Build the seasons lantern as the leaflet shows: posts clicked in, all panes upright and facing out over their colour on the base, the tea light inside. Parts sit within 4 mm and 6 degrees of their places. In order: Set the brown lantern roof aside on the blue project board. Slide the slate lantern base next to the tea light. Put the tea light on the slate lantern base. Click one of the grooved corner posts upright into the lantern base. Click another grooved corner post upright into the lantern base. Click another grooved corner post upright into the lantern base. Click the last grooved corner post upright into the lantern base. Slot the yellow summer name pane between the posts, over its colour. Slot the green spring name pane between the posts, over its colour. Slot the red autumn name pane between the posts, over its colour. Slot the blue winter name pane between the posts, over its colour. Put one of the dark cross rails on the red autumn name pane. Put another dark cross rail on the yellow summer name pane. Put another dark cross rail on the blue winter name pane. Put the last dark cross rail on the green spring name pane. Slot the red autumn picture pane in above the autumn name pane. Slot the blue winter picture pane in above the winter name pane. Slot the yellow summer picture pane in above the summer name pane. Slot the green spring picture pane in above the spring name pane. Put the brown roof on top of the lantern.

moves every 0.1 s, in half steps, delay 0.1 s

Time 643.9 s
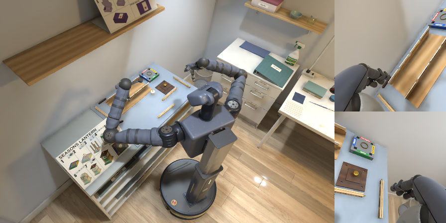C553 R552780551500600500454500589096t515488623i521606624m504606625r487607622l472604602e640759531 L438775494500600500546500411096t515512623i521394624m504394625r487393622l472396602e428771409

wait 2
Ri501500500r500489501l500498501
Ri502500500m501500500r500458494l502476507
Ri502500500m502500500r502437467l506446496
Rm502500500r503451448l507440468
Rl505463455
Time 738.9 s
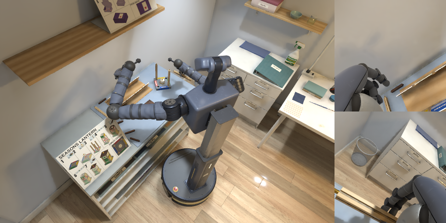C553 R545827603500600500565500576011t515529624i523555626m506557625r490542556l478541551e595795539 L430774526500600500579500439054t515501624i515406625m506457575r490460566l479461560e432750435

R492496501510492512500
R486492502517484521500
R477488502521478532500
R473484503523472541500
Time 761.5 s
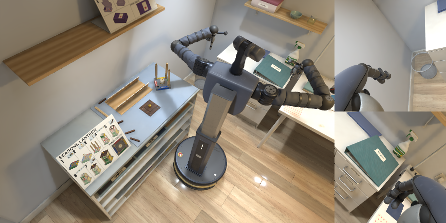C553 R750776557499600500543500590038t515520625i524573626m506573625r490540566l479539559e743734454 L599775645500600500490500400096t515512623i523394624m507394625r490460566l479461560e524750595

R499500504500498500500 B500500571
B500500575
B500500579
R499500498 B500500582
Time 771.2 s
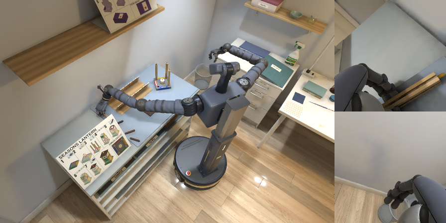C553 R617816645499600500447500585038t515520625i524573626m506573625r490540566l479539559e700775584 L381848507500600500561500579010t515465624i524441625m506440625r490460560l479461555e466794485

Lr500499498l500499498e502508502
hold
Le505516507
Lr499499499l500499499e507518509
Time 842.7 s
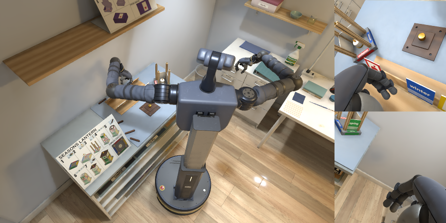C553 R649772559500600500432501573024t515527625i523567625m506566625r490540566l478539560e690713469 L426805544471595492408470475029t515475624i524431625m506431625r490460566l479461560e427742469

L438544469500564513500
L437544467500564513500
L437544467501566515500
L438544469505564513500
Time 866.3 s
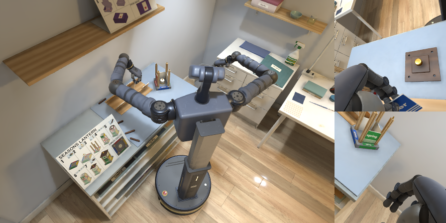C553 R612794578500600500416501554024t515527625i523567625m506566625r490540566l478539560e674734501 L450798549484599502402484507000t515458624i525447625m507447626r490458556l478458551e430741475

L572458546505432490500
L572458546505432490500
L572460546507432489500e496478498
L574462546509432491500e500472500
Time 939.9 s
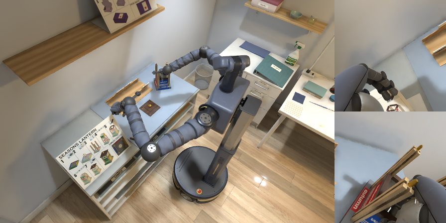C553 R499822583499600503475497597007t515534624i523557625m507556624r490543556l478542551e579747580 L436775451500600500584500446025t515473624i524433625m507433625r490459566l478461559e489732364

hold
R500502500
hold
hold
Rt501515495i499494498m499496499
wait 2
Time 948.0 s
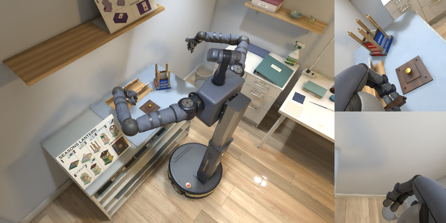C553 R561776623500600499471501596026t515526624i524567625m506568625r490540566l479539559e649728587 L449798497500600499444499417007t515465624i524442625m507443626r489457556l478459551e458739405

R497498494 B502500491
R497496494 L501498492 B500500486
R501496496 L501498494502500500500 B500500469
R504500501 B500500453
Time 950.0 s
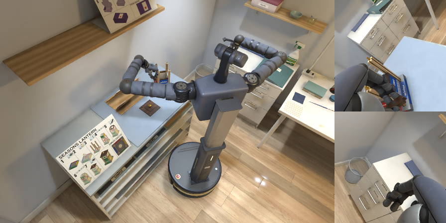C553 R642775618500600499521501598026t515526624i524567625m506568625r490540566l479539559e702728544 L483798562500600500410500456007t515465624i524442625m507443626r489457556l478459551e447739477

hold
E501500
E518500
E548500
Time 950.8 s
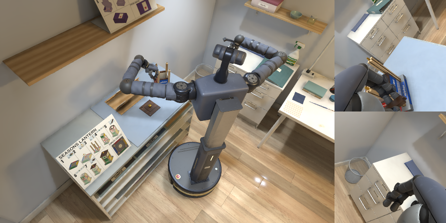C553 R642775617500600499521501598026t515526624i524567625m506568625r490540566l479539559e702728544 L483798561500600500410500456007t515465624i524442625m507443626r489457556l478459551e447739477

E566500
hold
Li499506498m498509496l500499500
hold
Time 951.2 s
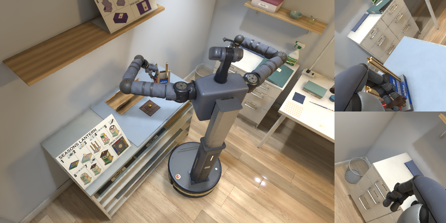C553 R642775617500600499521501598026t515526624i524567625m506568625r490540566l479539559e702728544 L483798561500600500410500456007t515465624i524442625m507443626r489457556l478459551e447739477

hold
hold
hold
L508492508500502500500
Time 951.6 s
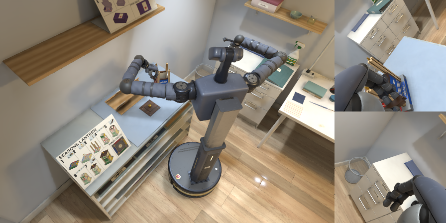C553 R642775617500600499521501598026t515526624i524567625m506568625r490540566l479539559e702728544 L483798561500600500410500456007t515465624i524442625m506443626r489457556l478458551e447739477

L518484518500504500500
L534474536500510500500
L551468551500514500500
L563470567500518498500
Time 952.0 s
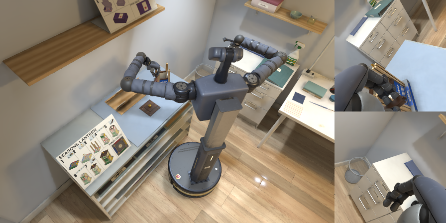C553 R642775617500600499521500598026t515526624i524567625m506568625r490540566l479539559e702728544 L488794567500600500408500460007t515465624i524442625m506443626r489457556l478458551e447739482

L571476575500520498500
L575486579500520500500e541494604
L575496577502520500500e549494601
L565508567502518500500
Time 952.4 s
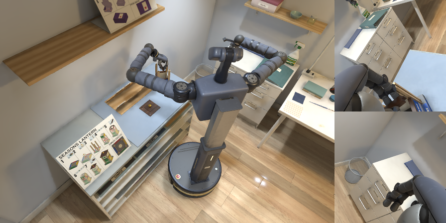C553 R642775618500600499521501598026t515526624i524567625m506568625r490540566l479539559e702728544 L503790583501600500403501474007t515465624i524442625m506443626r489457556l478458551e454738502

L553518553500514498500
L532520534500510498500
L516518518
L506510506
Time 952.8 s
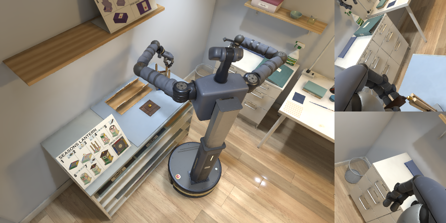C553 R642775618500600499521501598026t515526624i524567625m506568625r490540566l479539559e702728544 L513793593502600500401502483007t515465624i524442625m506443626r489457556l478458551e464740517

hold
hold
hold
hold
L498506500500502500500
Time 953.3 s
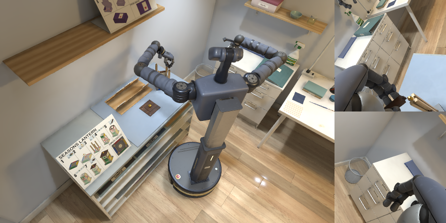C553 R642775617500600499521501598026t515526624i524567625m506568625r490540566l479539559e702728544 L513794593502600500401502483007t515465624i524442625m506443626r489457556l478458551e464741518

L498512498
L500516498502502500500
L500516500502502500500
L502516502
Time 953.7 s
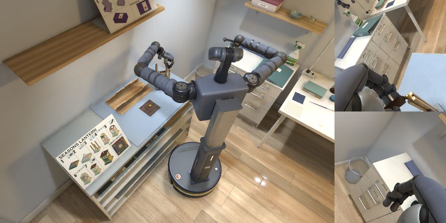C553 R642775617500600499521501598026t515526624i524567625m506568625r490540566l479539559e702728544 L513796593502600501401502485007t515465624i524442625m506443626r489457556l478458551e464742518

L504514502
L502512502
L500510500t500485495
hold
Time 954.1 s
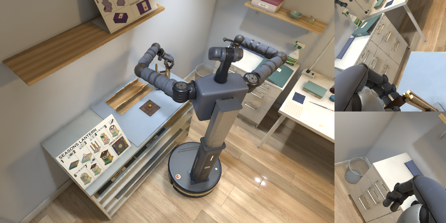C553 R642775618500600499521501598026t515526624i524567625m506568625r490540566l479539559e702728544 L514799594502600501401502485007t515465624i524442625m506443626r489457556l478458551e465744519

hold
hold
L500510500
L500522500
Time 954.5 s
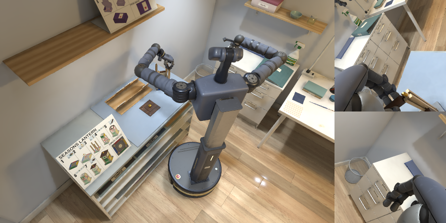C553 R642775617500600499521501598026t515526624i524567625m506568625r490540566l479539559e702728544 L513800594502600501401502485007t515465624i524442625m506443626r489457556l478458551e465744519

L500540500498500504500e506510504
L500552500498500508500e510508512
L500560500498500508500
L500560500
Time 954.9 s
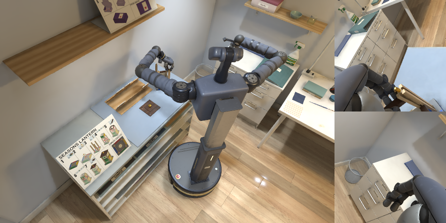C553 R642775617500600499521501598026t515526624i524567625m506568625r490540566l479539559e702728544 L513808594499600500401499485007t515465624i524442625m506443626r489457556l478458551e466746520

L500556500500500502500
L500548498
L500532498
L500516500
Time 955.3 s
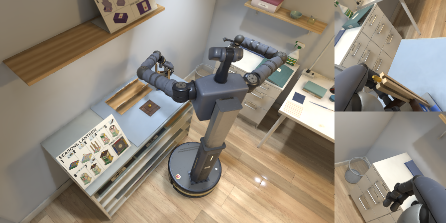C553 R642775618500600499521501598026t515526624i524567625m506568625r490540566l479539559e702728544 L513820593497600499401497485007t515465624i524442625m506443626r489457556l478458551e468752521

L500506500
hold
hold
hold
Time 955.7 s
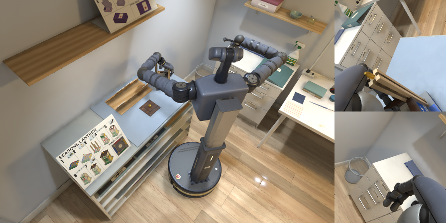C553 R642775617500600499521501598026t515526624i524567625m506568625r490540566l479539559e702728544 L513822594497600500401497485007t515465624i524442625m506443626r489457556l478458551e469753521

Lt500493498i499504499m500504498
Lt499500500i500501500m500501500
L500500500t500501500i500498500m500498500
L500498500t500502500i500497500m500497500
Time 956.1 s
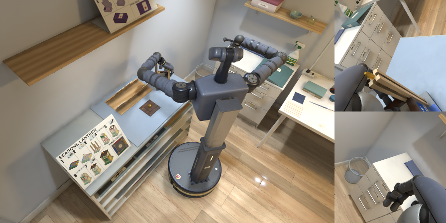C553 R642775617500600499521501598026t515526624i524567625m506568625r490540566l479539559e702728544 L513822594497600500401497485009t515467625i524442625m506443626r489457556l478458551e469753521

L498490500t500503500i500496500m500496500
L498478500t500507500i500492500m500491500r500501502l500501501
L500456500t500507500i500493500m500491500r501503503l501502505
L502434498r500502506l501501503e490462498
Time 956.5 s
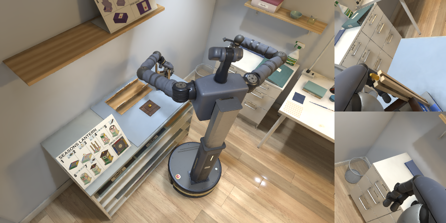C553 R642775618500600499521501598026t515526624i524567625m506568625r490540566l479539559e702728544 L513819594497600500401497485021t515472625i524435625m506436626r490458557l477459552e468752521

L500408500r500501504l501501505e488450496
L498394498l500500503e488448494
L490392494500506500500i499499500r500500502l500500502e490450494
L476402488500512504500r500500502l500500502
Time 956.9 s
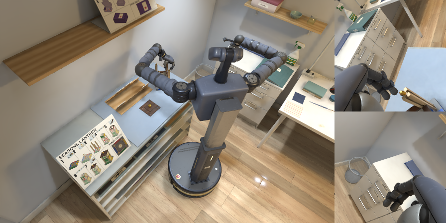C553 R642775617500600499521501598026t515526624i524567625m506568625r490540566l479539559e702729544 L513799593497600500401497486028t515475625i524432625m506431626r490460562l478460557e466743520

L452428475498524506500r500500502
L428454463498536510500r500500502
L407480453500546512500r500500502
L397498447500550512500r500500502l501501501e482488476
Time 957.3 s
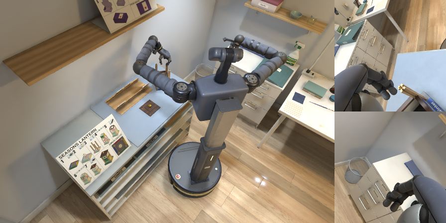C553 R642775618500600499521501598026t515526624i524567625m506568625r490540566l479539559e702729544 L501785587491600501401491506029t515475625i523431625m506431626r490460564l478460559e463736517

L397520447500550512500
L403538449502548512500
L415562455504544512500
L428580463504536510500
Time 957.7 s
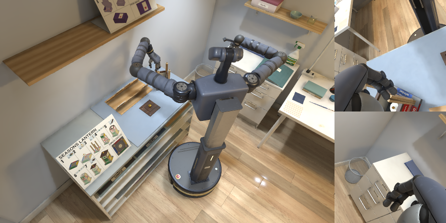C553 R642775617500600499521501598026t515526624i524567625m506568625r490540566l479539559e702728544 L480790577484599508410483540029t515475625i523431625m506431626r490460566l479461560e459735511

L440596469502530508500e490528480
L450606475502524506500e496530490
L462602480502518504500e500532496
L474592484502514504500
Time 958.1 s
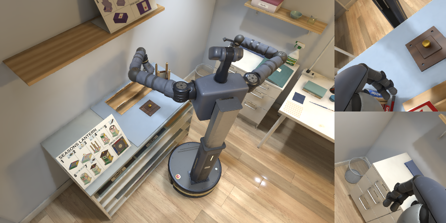C553 R642775618500600499521501598026t515526624i524567625m506568625r490540566l479539559e702728544 L467811571482597513421478557029t515475625i523431625m506431626r490460566l479461560e456742506

L484570490502510502500
L492542496
L496520498
L500506498500500502500
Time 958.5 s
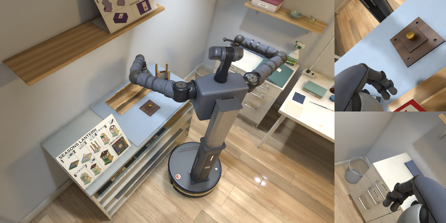C553 R642775618500600499521501598026t515526624i524567625m506568625r490540566l479539559e702728544 L464824569482597515425476562029t515475625i523431625m506431626r490460566l479461560e457747506

hold
hold
L498508502t500495500i500504500m501505500
L496520504t500494500i500505500m501506500
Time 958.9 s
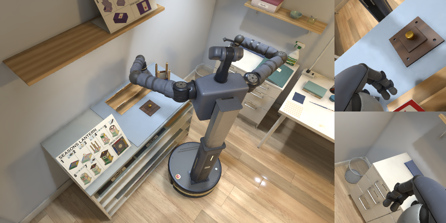C553 R642775617500600499521501598026t515526624i524567625m506568625r490540566l479539559e702728544 L464824569481597515425475562028t515475625i523431625m506431626r490460566l479461560e457748506

L494534506t500494500i500505500m500506500
L492540508t500495500i500505500m500506500
L486526512t500495500i500505500m500506500
L482506514t500495500i500505500m500506500
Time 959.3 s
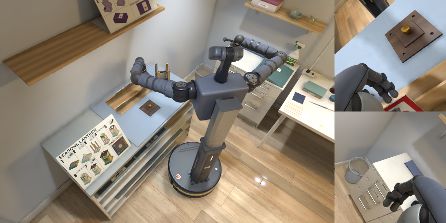C553 R642775617500600499521501598026t515526624i524567625m506568625r490540566l479539559e702728544 L462831570481597515425476562014t515467625i523438626m506440626r490460566l479461560e459751509

L484494512t500495500i500505500m500506500
L490494510502500500500t500495500i500506500m500506500
L494496506t500494500i500506500m500505500
Lt500496500i500506500m500502499
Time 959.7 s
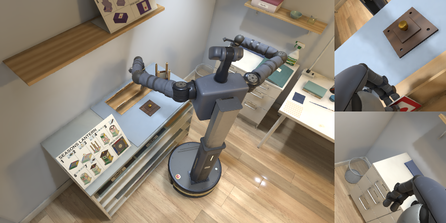C553 R642775617500600499521501598026t515526624i524567625m506568625r490540566l479539559e702728544 L460831573481597516425475562001t515462625i524445626m507446626r490460566l479461560e461752511

Lt502484494i499507497m499509495r500500499l500500499
Lt504469484i497513493m498516490r500500497l501500497
Lt506459474i495518489m498521486
Lt506461476r500500497l501499497
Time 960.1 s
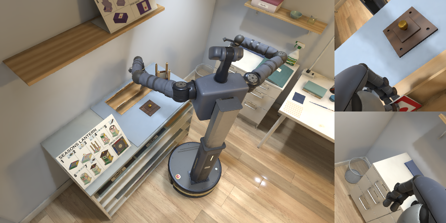C553 R642775617500600499521501598026t515526624i524567625m506568625r490540566l479539559e702728544 L459831573481597516425475561000t515459624i524447625m507448626r490460564l479461558e461752511

Lt506461476i494520490m497522486r500500497
Ll500500498
Lr500500497l500500498
L502492498
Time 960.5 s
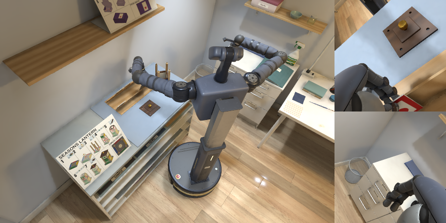C553 R642775617500600499521501598026t515526624i524567625m506568625r490540566l479539559e702728544 L459831573481597516425475561000t515459624i524448625m507448625r490460561l479460555e461752511

L502482498r500499497l500499498
L502466498
L504450496e488472494
L506430498500498498500r500499499l500499498e486464492
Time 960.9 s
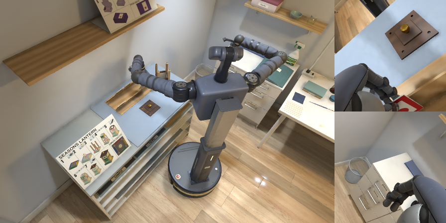C553 R642775618500600499521501598026t515526624i524567625m506568625r490540566l479539559e702728544 L460827573481597516425475561000t515459624i525448625m507448625r490460558l478459553e460750510

L508416502498494498500e490464494
L518406510496486494500e496466498
L530402518496476490500r499499499e500468502
L544404525496462484500e502472506
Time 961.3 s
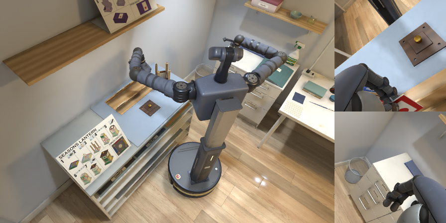C553 R642775617500600499521501598026t515526624i524567625m506568625r490540566l479539559e702728544 L463807574483598513420478556000t515459624i525448625m507448625r490459557l478458551e458742508

L554408531496452480500e504474510
L560410533496448478500
L560412533498448478500
L562420531500446478500
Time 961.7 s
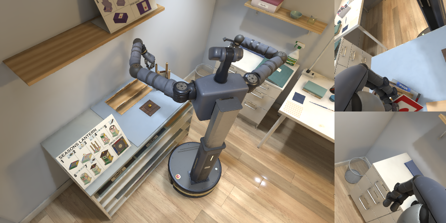C553 R642775618500600499521501598026t515526624i524567625m506568625r490540566l479539559e702728544 L475788580494600506404492526000t515459624i525448625m507448625r490458556l478458551e458737510

L560432531504446478500
L552458527504452480500
L542484522504460484500e488500476
L528506514504474490500
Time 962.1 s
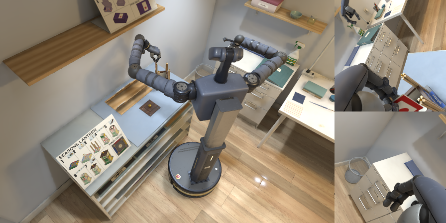C553 R642775617500600499521501598026t515526624i524567625m506568625r490540566l479539559e702728544 L488776586506600508401507489000t515459624i525448625m507448625r490458556l478458551e456735507

L516516508504486496500
L506514502502494498500
hold
hold
